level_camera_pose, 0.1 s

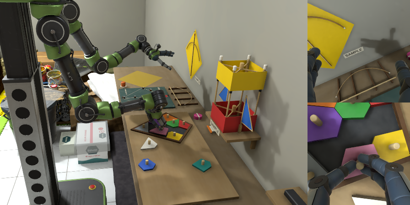R 58 803 1312, 31 92 24, 79 -11 -61, 2, tips 0 -12 144, 12 7 146, -12 9 146. L 131 583 1790, 94 35 0, -14 36 -92, 126, tips 0 75 145, 12 -74 147, -12 -74 147. Base. Camera 866, 1 45 89, 100 -3 0
R515701578531592524579489439002t500500500i500500500m500500500 L533646698594535500486536408126t500500500i500500500m500500500 B500500500

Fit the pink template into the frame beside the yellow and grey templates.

R515702578531592523579488440000t500506498i500495498m500494498
